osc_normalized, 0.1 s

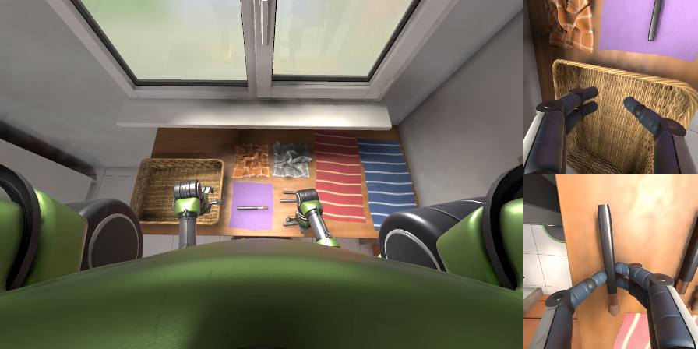R 217 -192 25, 0 0 -100, 99 11 0, 11, tips 0 -14 144, 12 14 146, -12 14 146. L 311 236 161, 45 -4 -89, -89 -1 -45, 36, tips 0 27 146, 12 -26 146, -12 -26 146. Base. Head 0 69. Camera 87 0 1027, 36 0 -93, 0 -100 0

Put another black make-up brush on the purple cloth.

[0.012, 0.045, 0.036, 0.000, -0.014, -0.007, 1.00, 0.000, 0.000, 0.000, 0.000, 0.000, 0.000, 0.000, 0.000, 0.000, 0.000, 0.000, 0.000, 0.000, 0.000, 0.000, 0.43, 0.000, 0.000, 0.000, 0.000, 0.000, 0.000, 0.000, 0.000, 0.000, 0.000, 0.000, 0.000, 0.000, 0.000]
